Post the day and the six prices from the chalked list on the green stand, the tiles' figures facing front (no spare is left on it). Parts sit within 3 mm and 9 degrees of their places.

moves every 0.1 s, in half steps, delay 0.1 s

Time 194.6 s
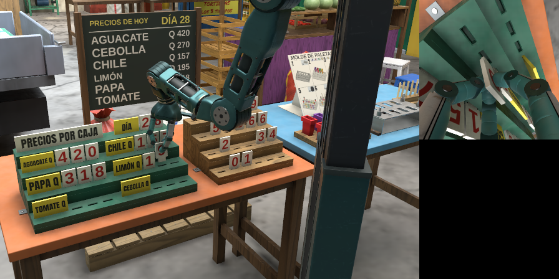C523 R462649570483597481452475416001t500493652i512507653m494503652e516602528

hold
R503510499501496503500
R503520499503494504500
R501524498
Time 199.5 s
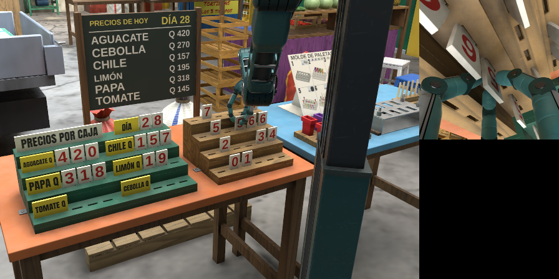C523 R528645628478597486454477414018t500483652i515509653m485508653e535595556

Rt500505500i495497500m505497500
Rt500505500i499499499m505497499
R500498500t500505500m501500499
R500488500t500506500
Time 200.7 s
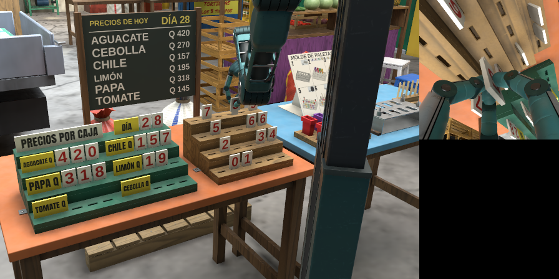C523 R521625622478597487454478414002t500493651i512507652m494503651e532595555

R422512426495500497500
R424524427
R425528429496500498500i478487486m518491488
R425532429495500497500m518492488
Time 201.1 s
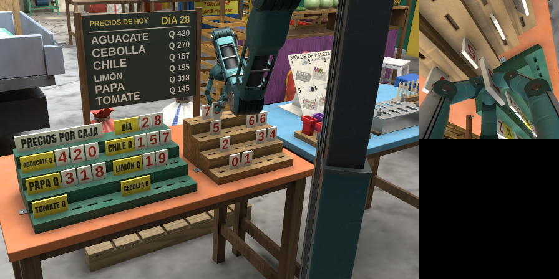C523 R504627606480597486454477414002t500493651i512507652m494503651e526599545

R425532429t500513492m518490487
R427534430496500498500
R428534428
R429538431496500500500
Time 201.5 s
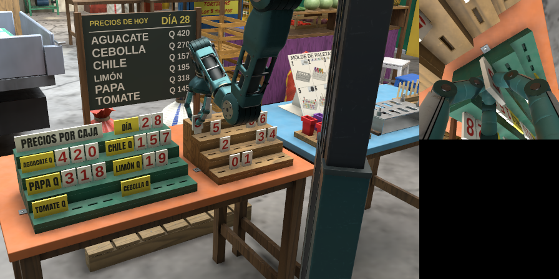C523 R488634591482597483453476415002t500493651i512507653m494503651e522602535

R433542435
R448546451i484491489
R466550469
R484536486t500501502i499500502m501499502
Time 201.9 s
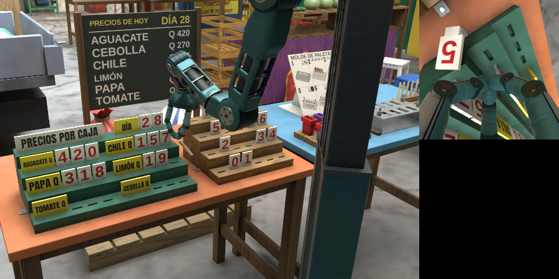C523 R474643578482597482453475415000t500494651i507504650m495503651e520603529

R497514496
Rt500503501i498499501m502499501
Rt500504498i496498498m505497497
R500500500t500506497i494496497m507496496
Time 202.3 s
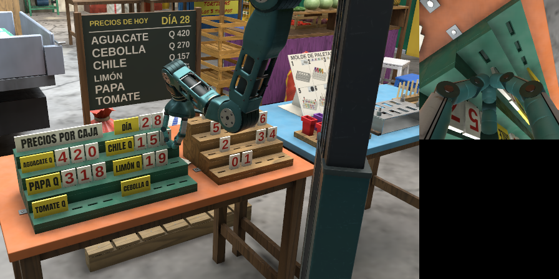C523 R472647576482597481453475415000t500492654i508505653m493504654e521604528

Rt500506497
hold
R500498500
R500494500
R500486500t500505497
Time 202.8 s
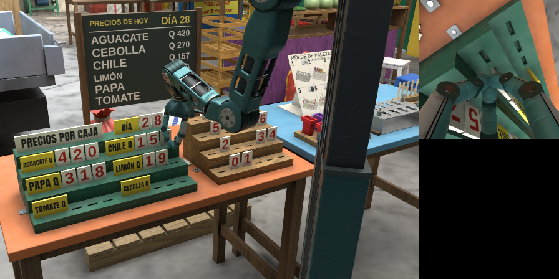C523 R472647576482597481453475415000t500493653i507504653m493504653e521604528

R500482500
R500478504
R498476508499502497500m506497497
R499474515
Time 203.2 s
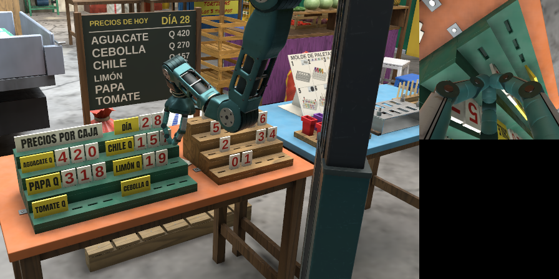C523 R472644576482597481453475415000t500493653i507504653m493504653e520603528

R499472522497502496500
R499468530497502496500t500505498
R498464537500502496500
R499464544t500504498m505497497
